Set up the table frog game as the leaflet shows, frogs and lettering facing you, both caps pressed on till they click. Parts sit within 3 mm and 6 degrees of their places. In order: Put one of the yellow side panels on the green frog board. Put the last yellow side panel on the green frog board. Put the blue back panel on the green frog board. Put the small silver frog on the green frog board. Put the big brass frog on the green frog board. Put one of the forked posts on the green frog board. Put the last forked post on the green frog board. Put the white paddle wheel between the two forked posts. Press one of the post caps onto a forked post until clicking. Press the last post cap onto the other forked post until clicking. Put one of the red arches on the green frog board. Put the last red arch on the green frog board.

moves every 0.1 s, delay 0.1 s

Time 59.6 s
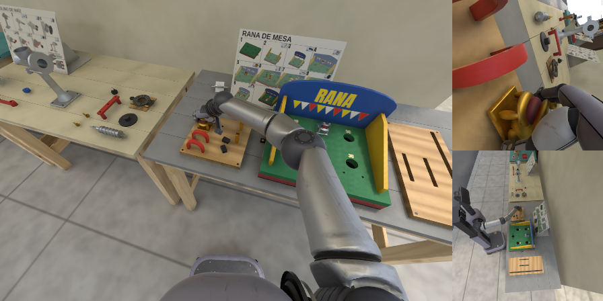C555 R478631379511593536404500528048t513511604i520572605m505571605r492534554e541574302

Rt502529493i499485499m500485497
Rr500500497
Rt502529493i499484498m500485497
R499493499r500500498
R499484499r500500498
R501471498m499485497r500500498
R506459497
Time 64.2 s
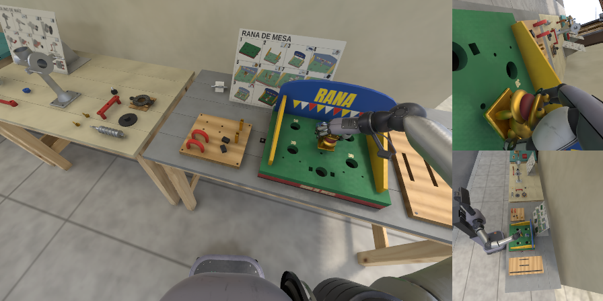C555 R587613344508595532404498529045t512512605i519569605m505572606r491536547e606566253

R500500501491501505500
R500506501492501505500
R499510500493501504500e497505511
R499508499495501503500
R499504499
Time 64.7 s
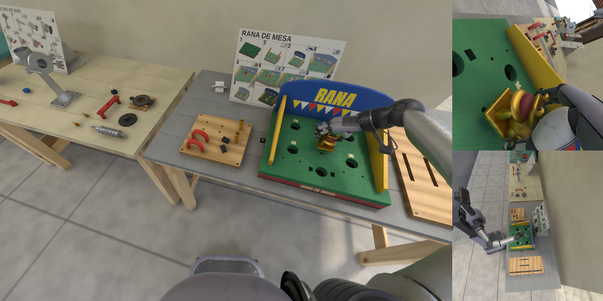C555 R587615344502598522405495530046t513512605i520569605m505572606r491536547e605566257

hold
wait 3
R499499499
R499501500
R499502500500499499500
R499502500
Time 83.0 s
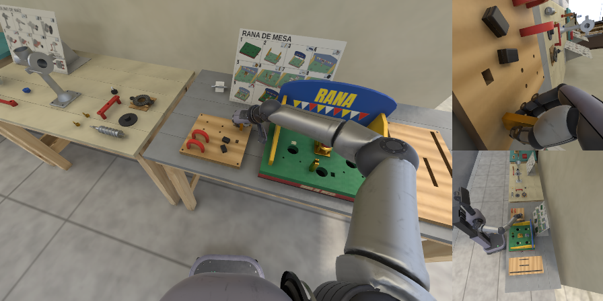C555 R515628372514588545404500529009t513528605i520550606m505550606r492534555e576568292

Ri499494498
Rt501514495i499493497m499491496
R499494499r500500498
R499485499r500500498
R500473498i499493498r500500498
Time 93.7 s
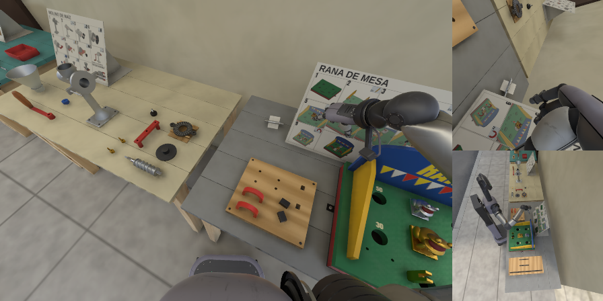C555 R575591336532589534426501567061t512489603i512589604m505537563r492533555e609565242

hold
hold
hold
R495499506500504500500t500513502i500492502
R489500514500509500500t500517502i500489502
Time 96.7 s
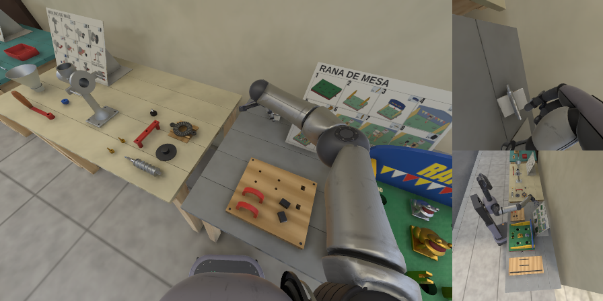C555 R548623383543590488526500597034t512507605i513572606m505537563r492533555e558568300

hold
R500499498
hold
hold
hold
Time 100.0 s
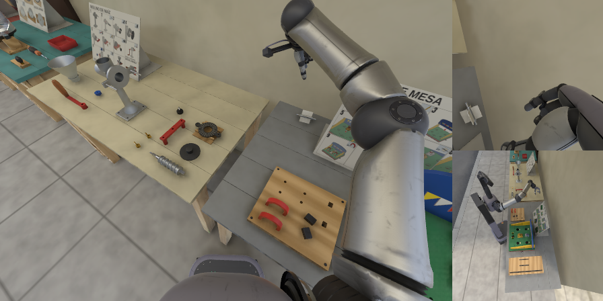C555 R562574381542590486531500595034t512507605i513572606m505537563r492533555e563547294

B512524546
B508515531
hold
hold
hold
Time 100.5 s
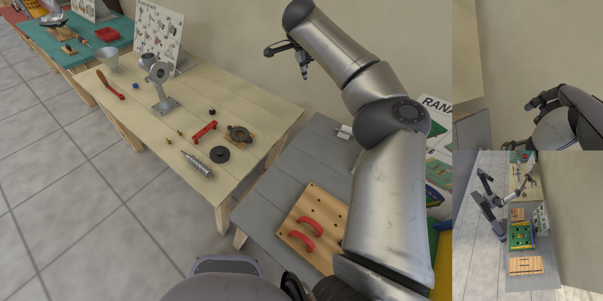C555 R562574381542590486531500595034t512507605i513572606m505537563r492533555e563547294

hold
hold
hold
hold
R502499498
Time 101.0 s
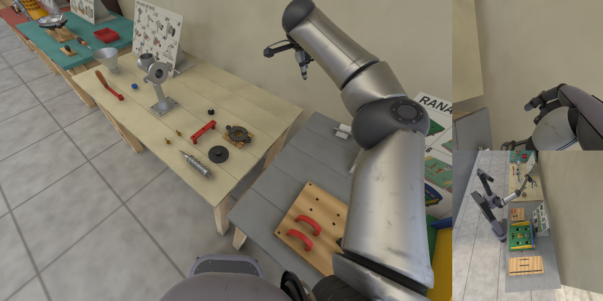C555 R562574381542590486531500595034t512507605i513572606m505537563r492533555e563547295

R511501497500501500500
R525505496500503500500
R542513494500505500500
R555521492500507500500
R562529490500508500500e532516487
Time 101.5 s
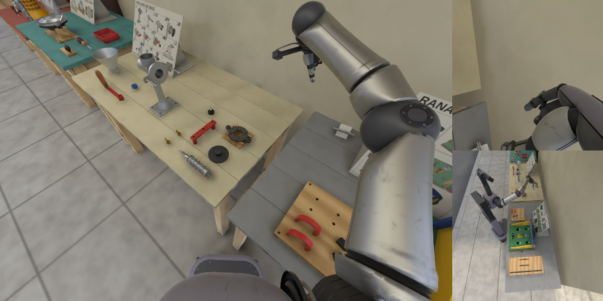C555 R573578380541590484535501594034t512507605i513572606m505537563r492533555e568548293

R564534489500508500500e531518488
R563538489500507500500e529521488
R561541489501507500500e526521488
R558545489501506500500e523522489
R555549489500506499500e517523492
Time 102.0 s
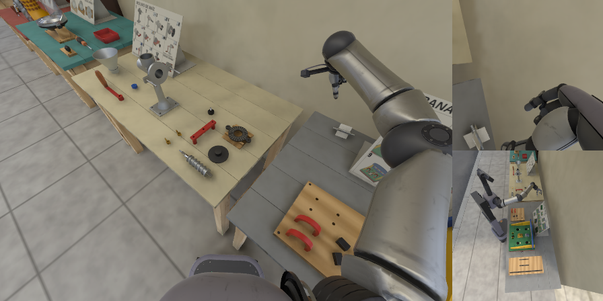C555 R598593376539590480544500590034t512507605i513572606m505537563r492533555e579556288

R551553489500505499500e514525494
R545556489500504500500
R537555490501503500500
R528551491
R519541493500502500500
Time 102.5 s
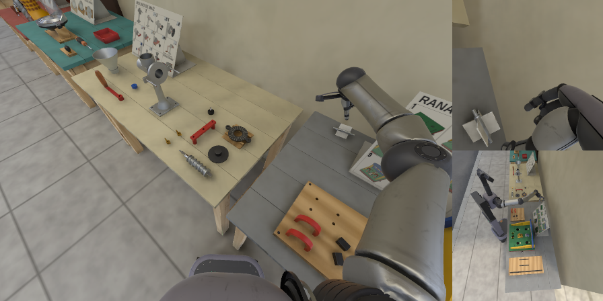C555 R616615372538590478549500587034t512507605i513572606m505537563r492533555e583566286

R510529495500501500500
R504516497
hold
R500502498
hold
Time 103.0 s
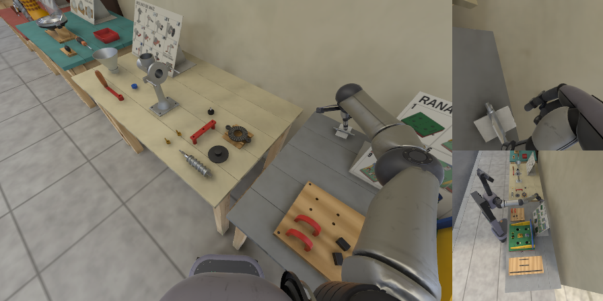C555 R618623371538590478550501587034t512507605i513572606m505537563r492533555e583569287

hold
hold
R500505499
R502513498
R503519498
R503521497
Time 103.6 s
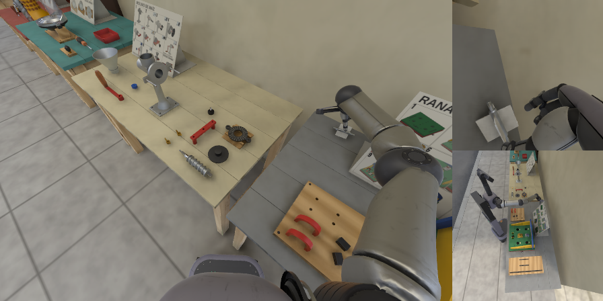C555 R619625371538590478550501586034t512507605i513572606m505537563r492533555e583570287

R503519497501499499500
R502516497
hold
hold
R500501499
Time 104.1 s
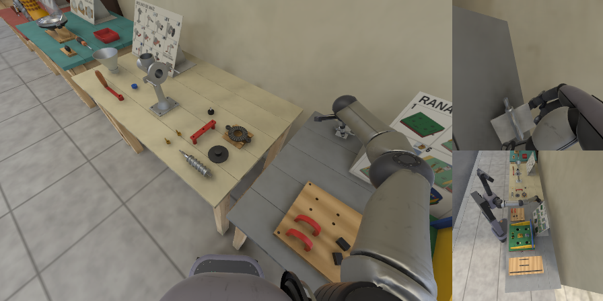C555 R620632370538590479550500587034t512507605i513572606m505537563r492533555e583573287

hold
hold
hold
Rt500503500i500497500
Rt500504500i500496500
hold
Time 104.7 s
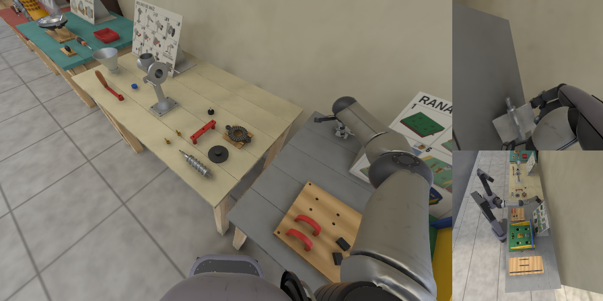C555 R620633370538590479549499587031t513509605i513569606m505537563r492533555e583573287

Rt500504500i500496500
Ri500495500
Rt500504500i500495500
Rt500504500i500494500
Rt500504500i500494500
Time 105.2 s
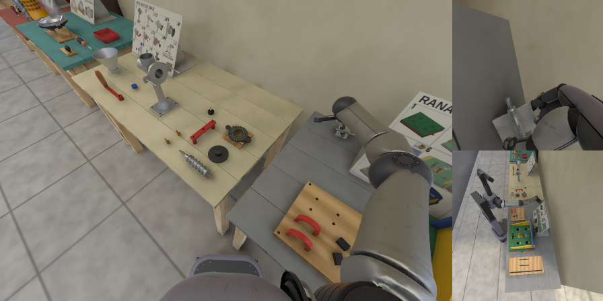C555 R620633370538590479549499587022t513514605i513563606m505537563r492533555e583573287

Rt500505500i500494500
Rt500505500i500494500
Rt500506500i500493500
Rt500506500i500493500
Rt500502499i500497499
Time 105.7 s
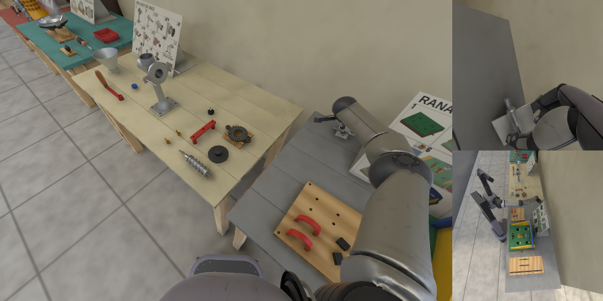C555 R620633370538590479549499587013t513520605i513555606m505537563r492533555e583573287

Rt500507498i500493497m500500499r500500499
Rt501511497i502489496m500500497r500500498
Rt501513497i502489497r500500497
Ri501491498m500500497
Rt501510498m500500497r500500498
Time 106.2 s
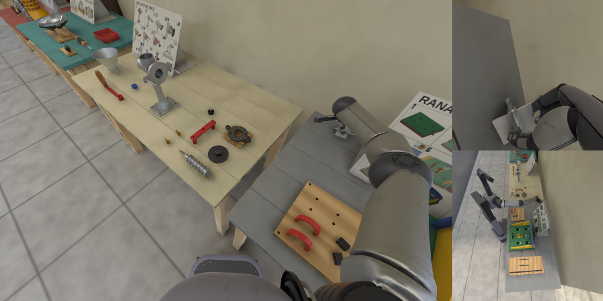C555 R620633370538590479549499587009t513522604i514552605m505537560r492534552e583573287

R499497499r500500498
R499489499
R499478499m500500497r500500498e506495496
R499463498e509486494
R498451496r500500498e513481490
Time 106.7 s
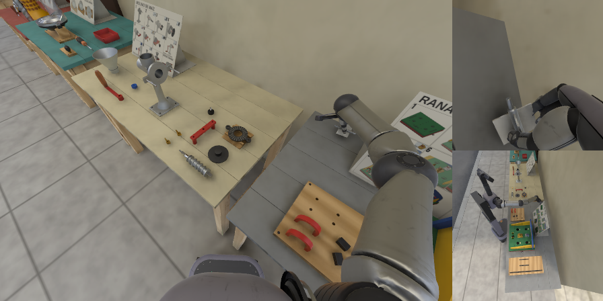C555 R620627370538590479549500587010t513522604i513552605m505537556r492534550e584571286

R498440492500499500500m500500498r500501498
R497435487500498500500
R496433480500497500500
R495434473500495500500
R493437465499494500500t500510497m500501499r500501499
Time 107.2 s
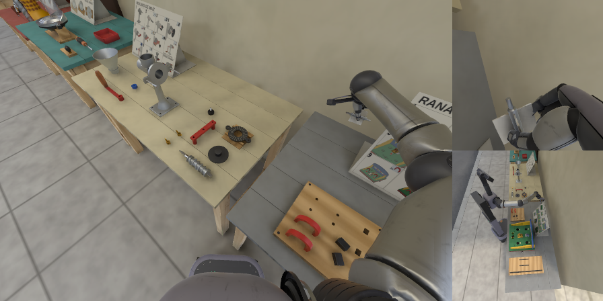C555 R619604365539590480547499588010t513522604i513552605m505537554r492535548e592561277

R492441459499493500500e527485457
R491445455499493500500
R491449454500494500500
R493455461500495500500
R494464470
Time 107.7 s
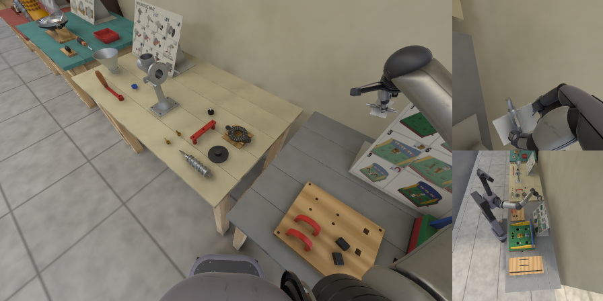C555 R617582349541590484539499592009t513523603i513552605m505538553r492535547e602556262

R496476483
hold
hold
hold
R499499499
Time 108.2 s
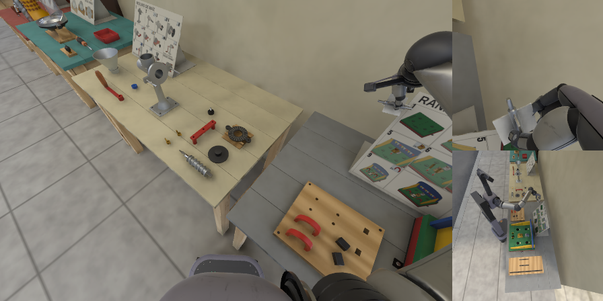C555 R616576345541590484537499593009t513523603i513552605m505538553r492535547e603555258

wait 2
B494499495
B483499487
B471499477
B460498468
B451497461
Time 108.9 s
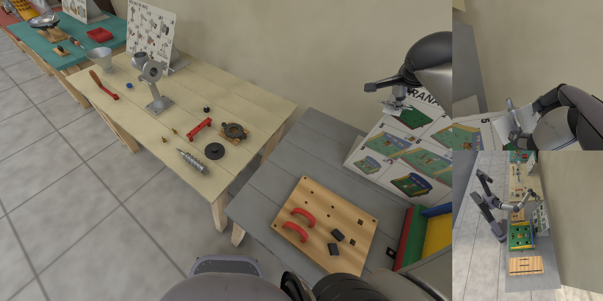C555 R616577344541590484537500593009t513523603i513552605m505538553r492535547e604555253

B443498456
B438498452
B436498449
R498498499500500500500 B435498448
B437498449
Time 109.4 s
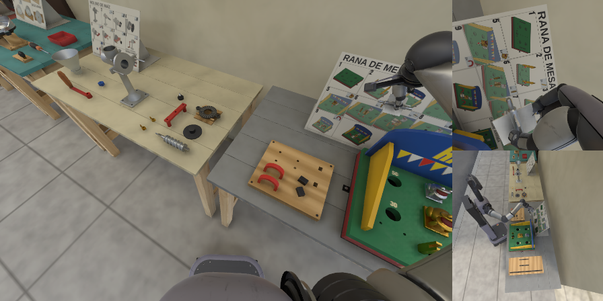C555 R616576345541590484537499593009t513523603i513552605m505538553r492535547e604555253

B441498453
R498499500 B447498458
B455498465
Rt500509499i502490497r500501500 B466499473
B477499481
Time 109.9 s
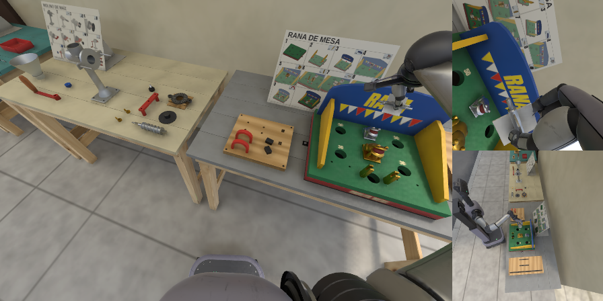C555 R616576345541590484537499593009t513523603i513552605m505538553r492535547e603555257

B489499491
hold
hold
hold
hold
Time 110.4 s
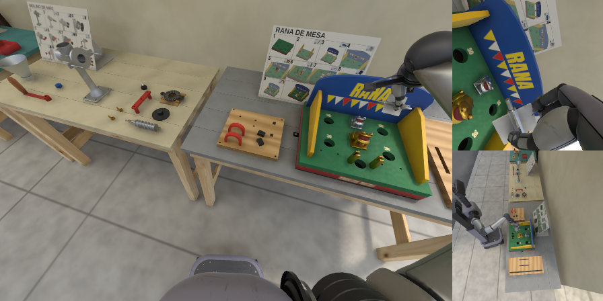C555 R616577345541590484537500593010t512522604i514551604m505538553r492536547e603555258

hold
hold
hold
R498505491500499500500
R497512482500498499500
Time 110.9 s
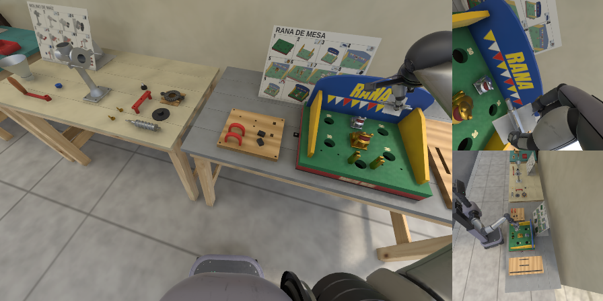C555 R616576345541590484537500593010t512522604i514551604m505538553r492536547e603555258

R496525471499496499500
R495535465499495498500
R495545463499495499500t502510498i501492498
R495552465499496499500
R496556471499497499500
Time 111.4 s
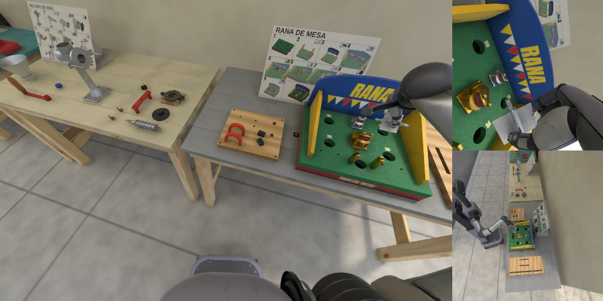C555 R615589334543589486532500595010t513522604i514552605m505538553r492536547e608563245

R496556478
R497549486499498500500
R498539492
R498524496
hold
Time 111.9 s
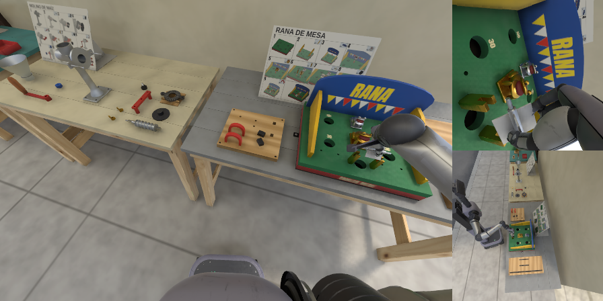C555 R615608326544588486530500595010t513522604i514552605m505538553r492536547e609568238

hold
hold
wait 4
R499499501
hold
hold
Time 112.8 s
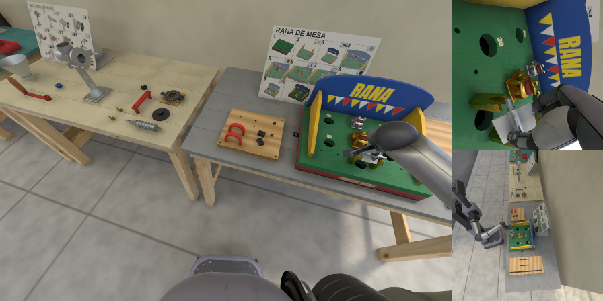C555 R614610326544589486529501596010t513522604i514552605m505538553r492536547e609568238

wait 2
R499500500500500499500
R500502500500501499500
R500504500500502498500
R500505500
R499506500
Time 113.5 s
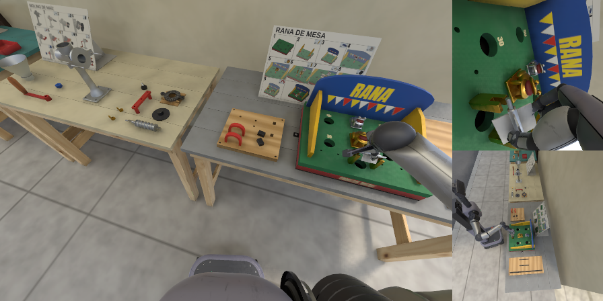C555 R615611327545588485531500595010t513522604i514552605m505538553r492536547e609568238

R499506500
R499506500
R499506499
R499506499
R499506500
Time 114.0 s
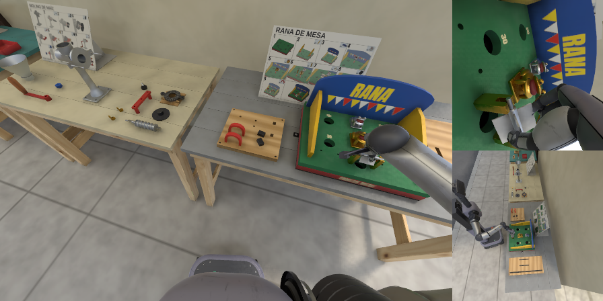C555 R615614326545588485531500595010t513522604i514552605m505538553r492536547e609568239

R499506500
R499506500
R499505500
hold
hold
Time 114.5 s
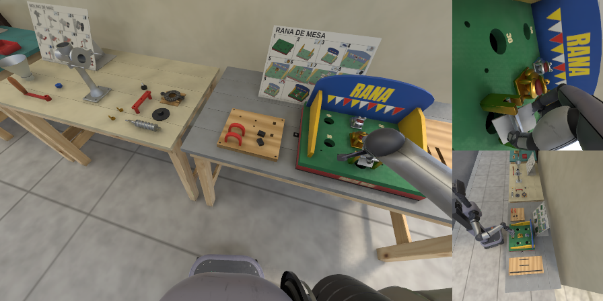C555 R615617326545588485531500595010t513522604i514552605m505538553r492536547e609568239

hold
hold
Rt501505499i500496499
Rt500499500i500499500
Rt500498500i500501500
Rt500498500i500503500
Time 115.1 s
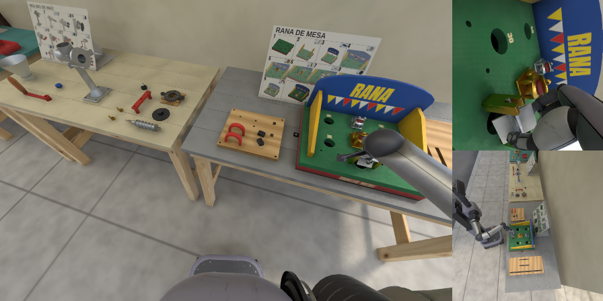C555 R615617326545588485531500595013t513520604i514553605m505538553r492536547e609568239

Rt500497500i500504500
Rt500493500i500510500m500499502r500499502
Rt500489500i500514500m500499505r500498505
Rt500492500r500498506
Ri499507500m500500505r500499505
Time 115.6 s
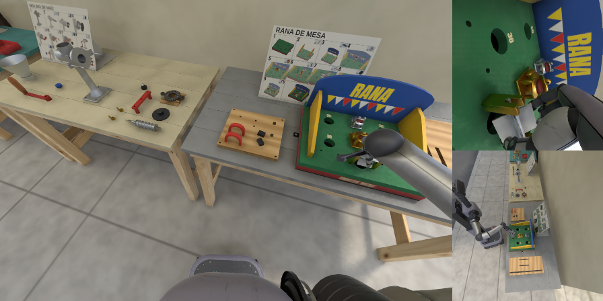C555 R615617326545588485531500595029t513510604i514567605m505537557r492534551e609568239

Rm500500505r500499504
hold
Ri500501500
R498494500
R495483501
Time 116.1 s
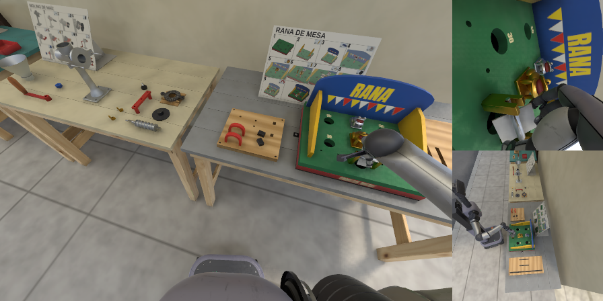C555 R615617326546588485531500595032t513509604i513570605m505537562r492533555e609568239

R487474504500497500500
R476471508500492500500
R464475513500486500500
R455482517500481500500
R449489519500477500500
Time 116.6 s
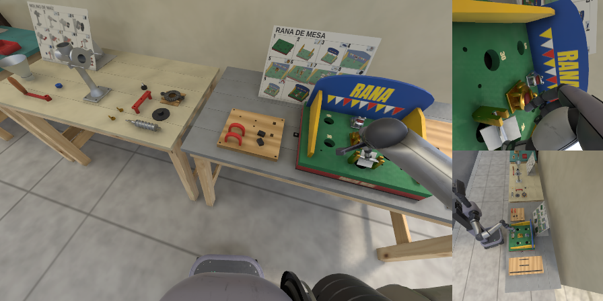C555 R605607330547588491519500598032t513509604i513570605m505537562r492533555e609566242

R446494520500475500500
R445497520500475500500
R445499520500475501500
R446501520500474501500e495495521
R446503520500474501500e494495522
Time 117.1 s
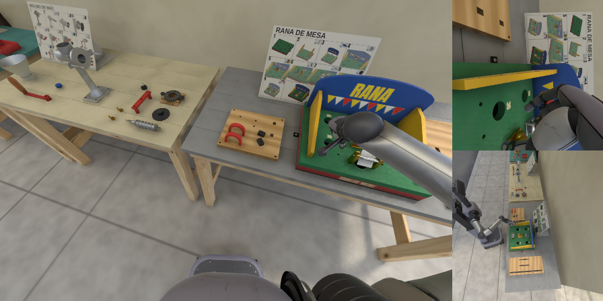C555 R584606339547588507485500599032t513509604i513570605m505537562r492533555e607563249

R447505520500474500500e492496525
R447506521500475500500e491497527
R448507521500475500500e490496527
R448508521500474501500e488496528
R448510521500474501500e487495528
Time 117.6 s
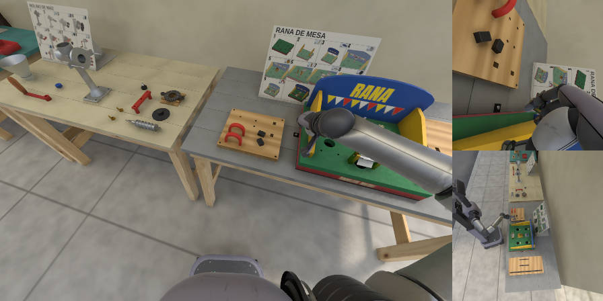C555 R563609347542588522452501588032t513509604i513570605m505537562r492533555e604561260

R448511521500474501500e485499530
R449514521500474500500e483500531
R449517522500474500500
R452520523501476501500
R456524522501477501500
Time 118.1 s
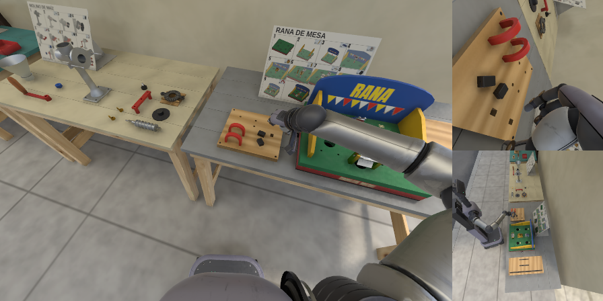C555 R543615356531588535424501566032t513509604i513570605m505537562r492533555e596561273

R466526519501482501500
R478525514500487500500
R488519509
R494511504
hold
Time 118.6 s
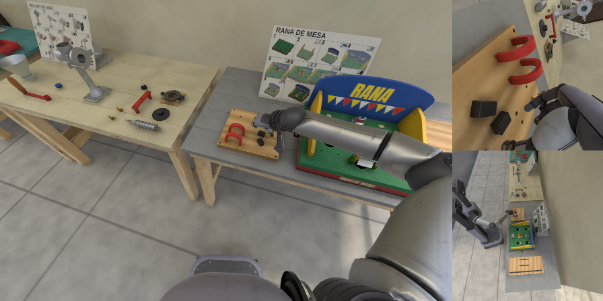C555 R534624362525588540414501552032t513509604i513570605m505537562r492533555e590563280

hold
hold
hold
R500507501501500500500t500503500i500497500
R501515503t500507500i500493500m500499499r500501499
R502520504t500502500i500498500m500499500r500501500
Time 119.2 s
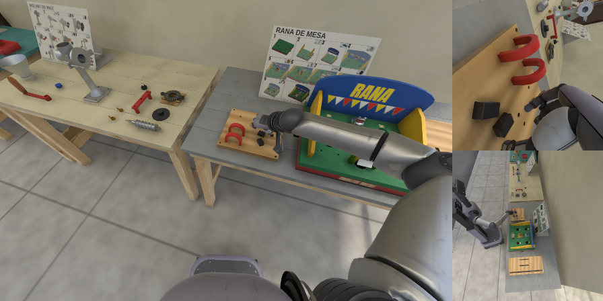C555 R534626363524588540414500551028t513511604i513567605m505537562r492534555e590564281

R502519504t500506500i500494500r500500499
R501513502t500499500i500501500m500500501r500500501
hold
R500502500r500500501
hold
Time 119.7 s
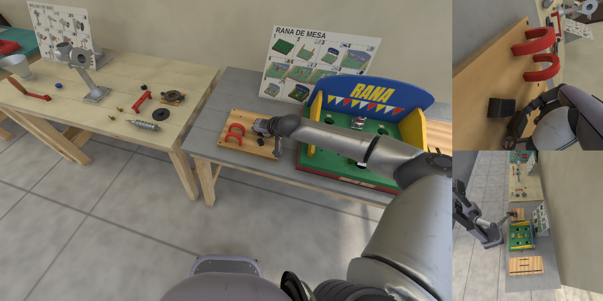C555 R535631364524588540414500551026t513513604i513566605m505536562r492534555e589566282

hold
hold
Rt500505500i500495500
hold
Rt500505500
Rt500504500i500496500
